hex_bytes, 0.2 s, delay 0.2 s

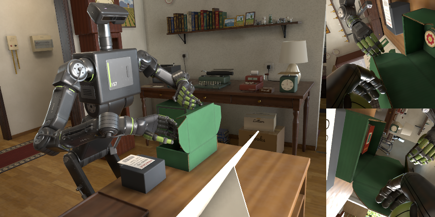R 6 334 879, 89 34 -30, 33 -1 95, 37, tips 15 21 125, 21 73 125, 4 72 126, -12 73 121, -27 76 109. L 119 281 1116, 66 42 -62, 68 1 73, 37, tips 15 -21 125, 22 -73 125, 4 -72 125, -12 -73 122, -27 -75 109. Base. Camera 490, -2 25 97, 100 7 0

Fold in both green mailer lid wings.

8008008008008008009F28008008008008008008008008008008008008008008008A99968B98A87EC83F9F88008008007F4800800800800800800800800800800800800800800
